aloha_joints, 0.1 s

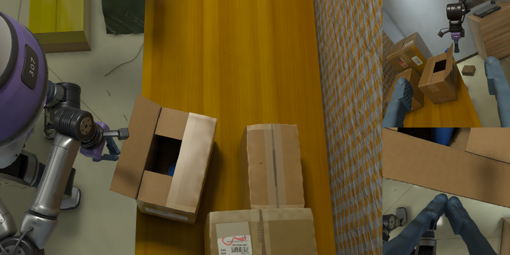R joints 71 57 -69 133 -112 99 83, 408 -246 986, 30 -7 -95, -23 -97 0, 0. L joints 44 39 -10 102 -57 85 -51, 451 189 1193, -7 -98 -19, -98 10 -16, 100. Torso joints 247. Camera 612 -622 2263, 0 33 -94, 100 0 1
[0.765, 0.684, -0.167, 1.788, -0.992, 1.491, -0.899, 1.00, 1.234, 0.995, -1.197, 2.318, -1.962, 1.733, 1.454, 0.00, 0.247]

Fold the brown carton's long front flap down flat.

[0.763, 0.684, -0.166, 1.788, -0.992, 1.491, -0.900, 1.00, 1.213, 0.992, -1.212, 2.271, -1.997, 1.697, 1.417, 0.00, 0.247]
